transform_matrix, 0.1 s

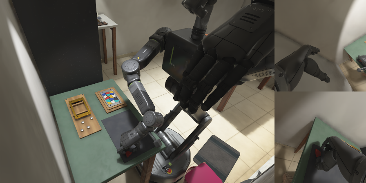R 473 177 16, 3 -1 -100, 98 -21 3, 19, tips 17 23 107, 17 71 108, 7 44 74, -10 41 66, -21 39 59. L 456 401 577, 0 0 -100, -100 0 0, 96, tips 15 12 123, 21 -106 124, 4 -106 125, -13 -107 122, -28 -104 102. Base. Camera 689 528 756, -43 -63 -65, -85 52 6
right matrix: 0.213 0.977 0.029 0.473 0.977 -0.213 -0.010 0.177 -0.004 0.030 -1.000 0.016; gripper: 0.019; thumb: 0.017 0.023 0.107; index: 0.017 0.071 0.108; middle: 0.007 0.044 0.074; ring: -0.010 0.041 0.066; little: -0.021 0.039 0.059
left matrix: 0.001 -1.000 -0.002 0.456 -1.000 -0.001 -0.003 0.401 0.003 0.002 -1.000 0.577; gripper: 0.096; thumb: 0.015 0.012 0.123; index: 0.021 -0.106 0.124; middle: 0.004 -0.106 0.125; ring: -0.013 -0.107 0.122; little: -0.028 -0.104 0.102
base: 0.000 0.000 0.000

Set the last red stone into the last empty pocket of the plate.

right matrix: 0.213 0.977 0.029 0.473 0.977 -0.213 -0.010 0.177 -0.004 0.030 -1.000 0.012
left matrix: 0.001 -1.000 -0.001 0.456 -1.000 -0.001 -0.003 0.401 0.003 0.001 -1.000 0.577
